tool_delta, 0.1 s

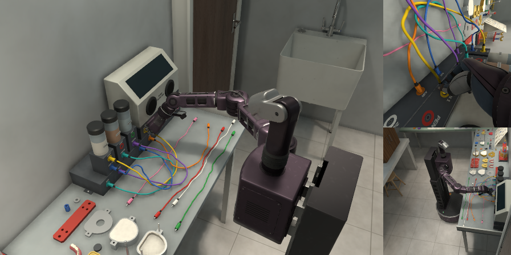R -180 902 1110, -47 76 45, -42 26 -87, 0, tips 17 29 105, 15 42 105, 6 37 55, -9 35 49, -18 34 44. Base. Camera 1012, 0 62 79, 100 0 0

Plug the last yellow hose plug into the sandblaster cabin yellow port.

R492500507500499500500t496510497i501493497m500499502r500499501l501499502 B500500500
